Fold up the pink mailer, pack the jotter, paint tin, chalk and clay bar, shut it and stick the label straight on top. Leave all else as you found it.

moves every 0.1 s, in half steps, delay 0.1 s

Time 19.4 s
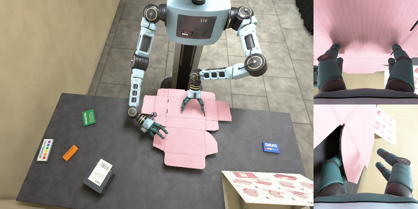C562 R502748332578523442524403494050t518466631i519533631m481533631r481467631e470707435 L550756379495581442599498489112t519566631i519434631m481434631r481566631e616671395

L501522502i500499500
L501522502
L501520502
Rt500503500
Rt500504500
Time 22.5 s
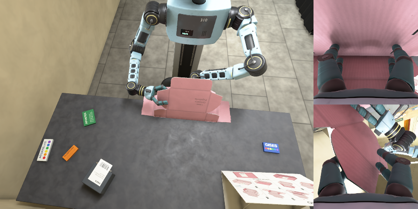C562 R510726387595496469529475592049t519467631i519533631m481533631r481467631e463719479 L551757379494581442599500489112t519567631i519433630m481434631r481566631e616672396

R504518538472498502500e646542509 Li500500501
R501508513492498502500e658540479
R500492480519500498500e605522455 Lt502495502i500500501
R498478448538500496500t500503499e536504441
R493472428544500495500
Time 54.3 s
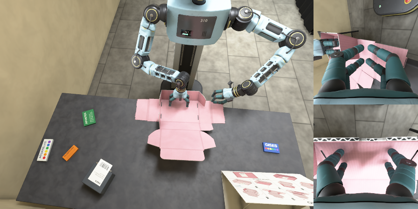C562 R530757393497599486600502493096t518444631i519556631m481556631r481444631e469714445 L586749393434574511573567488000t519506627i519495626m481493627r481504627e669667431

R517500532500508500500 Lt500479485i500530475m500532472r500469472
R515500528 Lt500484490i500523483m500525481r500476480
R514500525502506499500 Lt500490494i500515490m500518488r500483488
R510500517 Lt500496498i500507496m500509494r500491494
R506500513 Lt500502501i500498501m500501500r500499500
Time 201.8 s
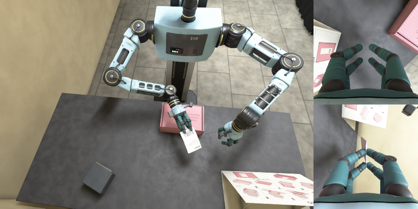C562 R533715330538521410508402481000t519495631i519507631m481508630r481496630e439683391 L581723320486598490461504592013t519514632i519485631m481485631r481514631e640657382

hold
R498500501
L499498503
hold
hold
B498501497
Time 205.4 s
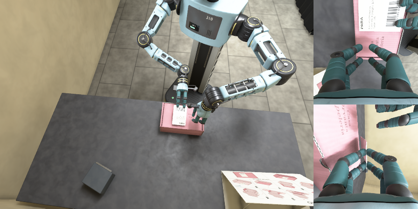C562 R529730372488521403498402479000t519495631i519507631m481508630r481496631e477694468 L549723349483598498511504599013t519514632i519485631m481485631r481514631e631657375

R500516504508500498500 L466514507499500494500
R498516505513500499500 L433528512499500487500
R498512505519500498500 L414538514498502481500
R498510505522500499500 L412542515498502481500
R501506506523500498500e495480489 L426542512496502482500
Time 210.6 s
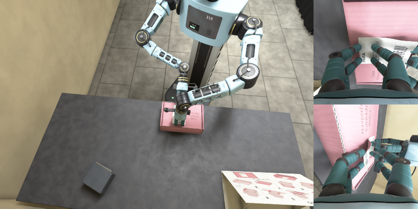C562 R530737377488549413494413452031t517491632i519538633m481536632r481489633e475690467 L526740353499600497513503599021t519520632i519483631m481484632r481521632e598665375

Rt502501498i500504499m500504499r500505498
Rt502505498i500504500m500505500r500505498 Lt500497499m500508497
Rt502507498 Lt500504502i500498502m500499500r500493500
R500500500m500503500 L500500500500500500500t500504502r500492500
Rt501505500r500500499 Lr500491499
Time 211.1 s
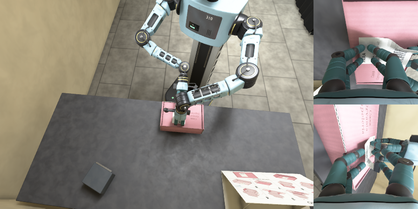C562 R530737378488549413494413452034t520493630i519543632m481542631r481494631e475690467 L526740353500600498512502599008t519513630i519489630m481486631r481521631e597664375

Rt499503501r500498501 L500500500i500496501m500499500r500491499
Rt498500501r500497501 Li500496501r500491498
Rt497496501 Lm500501499r500491498
Li500497501m500503499r500491498
Rt498497499 Lr500491498
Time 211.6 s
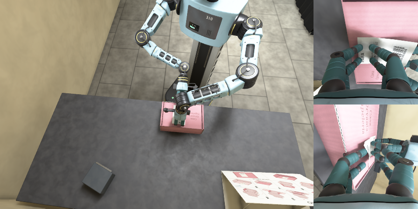C562 R530737378488549414494413452033t518495631i519544632m481543631r481492631e475690467 L526740353500600498512502599012t519514631i519486631m481482632r481517632e597664375

R502500508497500499500t500497499 L501506497498500501500m500505498r500491497
R502500519496500500500t502497499 L502512495496500502500
R504500531494500501500t502499499 L503514496m500504499r500502500
R504498542494498501500t502502499 L503514496496500500500r500505501
R488492550497496499500t501501500r500498500 L502506499i500498501r500506501
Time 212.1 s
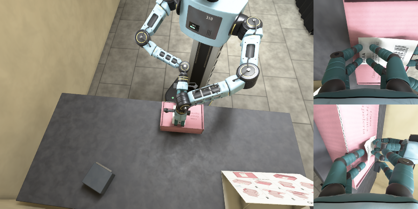C562 R530737381488547412494411454038t518490630i519544632m481543631r481492632e474692469 L526740353498600497512503599014t519515631i519485631m481485631r481510630e598665375

R468486564502490499500t500500501i500500499m500501500e442476547 L503494501r500504501
R445480561506488499500t500499501r500498500 L504488518t500499500
R430478548506488499500i500501499 L506488546
R420478531506490499500t500499500i500501500 L507492557i500501500m500499500
R412480519504492500500 L506502546
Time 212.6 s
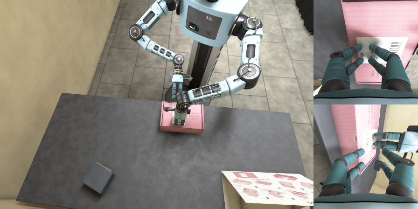C562 R521734392495549413497413452038t519490631i519544631m481544631r481490632e461685481 L527739356499600496512504599015t519514631i519484632m481487631r481514631e600663374

R405482509504492500500e449444561 L505512524
R398486504504494500500e456442561 L502522510
R392488500504494500500 L502520504
R386492498504494500500 L501516502
R406494498504496500500 Li500501500
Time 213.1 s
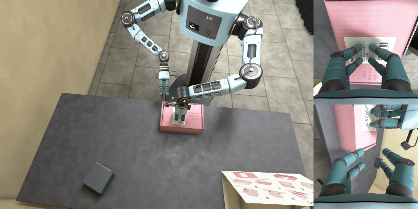C562 R503731394499551414499414449039t519489631i519545631m481544631r481490632e454676492 L527740361499600495512505599013t519514631i519485631m481486631r481514630e601664374

R441496497
R475498498 Lt500501501
Lt500502501i500502500r500502502
Lm500500501
hold
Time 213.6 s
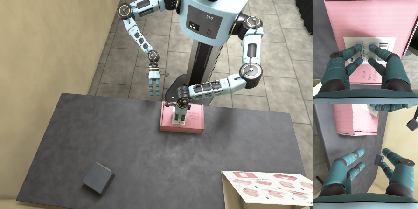C562 R491730394501553415500415447039t519489631i519545631m481544631r481490632e451671499 L527740361499600495512505599013t519514631i519484631m481486631r481513630e601664374

hold
Li500503499r500503501
R502502499 Lt500502501
R504502498 Lm500499500
Lt500503501i500500501r500503502
Lr500504502
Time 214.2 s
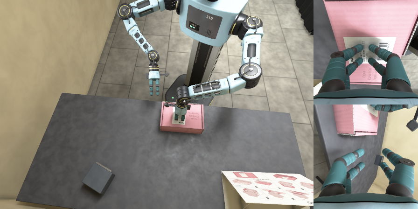C562 R491731394501553415500415447039t519489631i519545631m481544631r481490632e451671498 L527740361499600496512505599011t519514631i519487630m481486631r481514631e600664374

Li500499500
Lt500503502i500498500
Lt500504502
L501512502
L501500502r500505503
L502490510m500499501
L505488535r500506502
L508492556t500503501m500501500
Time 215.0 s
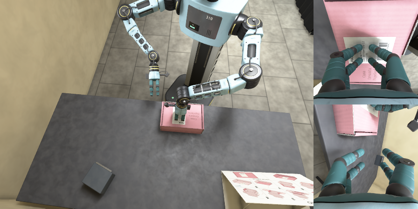C562 R491731394501553415500415447039t519489631i519545631m481544631r481490632e451671498 L527740361500600496513504599014t518515632i519485631m481485631r481514632e601664374

L509498553t500499499r500500499
L505506535t500497498r500497498e500498500
L503516516t500497499e494500501
L501520506
L502516504
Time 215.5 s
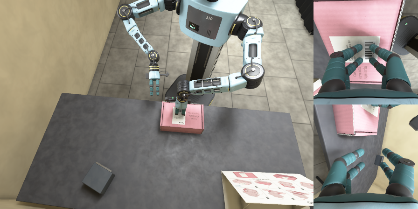C562 R491731394501553415500415447039t519489631i519545631m481544631r481490632e451671498 L528740369499600495513505599014t518515631i519485631m481486631r481516631e602663374

Lr500499500
hold
L502514499r500500501
Lt500502501m500501500
Rt500497501i500495501m500496501r500497500 Lt501503501i500499500m500499500r500502501
R493494499t500477500i500488500m500489500r500477499 L502504499t501517500i500487500m500486500r500515501
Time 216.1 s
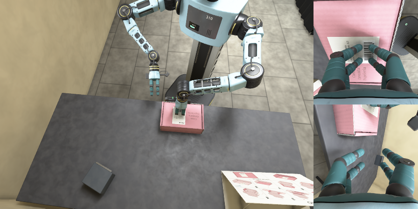C562 R491731394501553415500415447039t519489631i519544631m481544631r481490632e451671498 L528741370499600496512504599013t518513631i519485631m481485631r481514631e602663374

R480484500t500478500 L502488499t501526499i500482500m500478499r500524500
R470476503r500483499 L503472501t500527499i500482500m500476499r500527500
R468470506 L502458504t500514499i500490500m500488499r500520499
R466468507i500499500 L504452503498502501500t499499501i500496500m500499500r500503500
R466468507 L507454501498506501500t500493501r500496500
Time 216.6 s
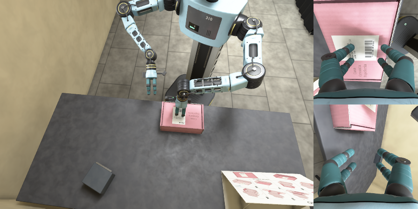C562 R486726394501553415500415447050t519467631i519533631m481534631r481468631e450667502 L529735370499600496513505599057t519540630i519467631m481463630r481540631e603661373

R465470505e494466516 L517456499496510502500m500504501r500494501
R464470504e495470518 L530458497496514502500t500497500r500496500
R472476502e496474511 L548458495494514501500
R486484502e499490507 L565460494494516501500
Re499496503 L581460493494516501500r500499500
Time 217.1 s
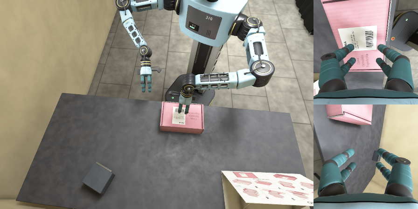C562 R479721395501553415500415447050t519467631i519533631m481533631r481467631e449662506 L535726368497600492522508597051t519534631i519467631m481467631r481534631e612656372

L595462491494516501500
L609464488496514500500
L622466487496514500500
L633466486496516500500
R501500502 L641468485494516501500
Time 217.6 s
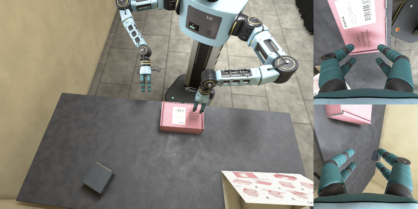C562 R479721395501553415500415447050t519467631i519533631m481533631r481467631e449662506 L555719366495599489531512594051t519534631i519467631m481467631r481533631e631654375

L617474490496512500500
L573486495
hold
R498500501
hold
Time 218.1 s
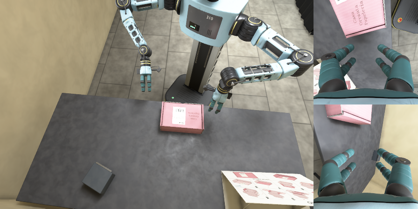C562 R479721395501553415500415447050t519467631i519533631m481533631r481467631e449662506 L573715363494599487537515592051t519534631i519467631m481467631r481533631e651655384

hold
hold
hold
R500498504
R500498504
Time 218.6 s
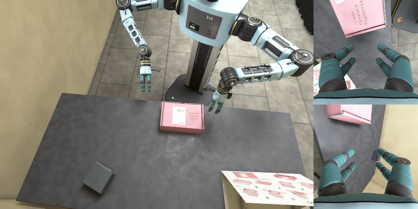C562 R479721395501553415500415447050t519467631i519533631m481533631r481467631e449662506 L573715363494599487537515592051t519534631i519467631m481467631r481533631e651655384

hold
hold
hold
hold
hold
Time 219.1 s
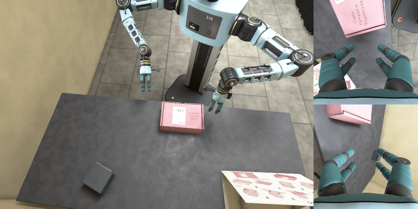C562 R479721396501553415500415447050t519467631i519533631m481533631r481467631e449662506 L573715363494599487537514592051t519534631i519467631m481467631r481533631e651655384

hold
hold
hold
hold
hold
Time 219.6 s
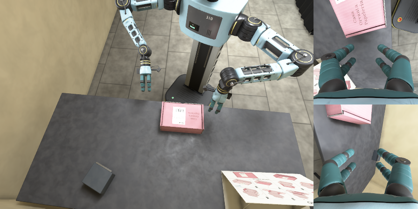C562 R479721396501553415500415447050t519467631i519533631m481533631r481467631e449662506 L573715363494599487537514592051t519534631i519467631m481467631r481533631e651655384

done
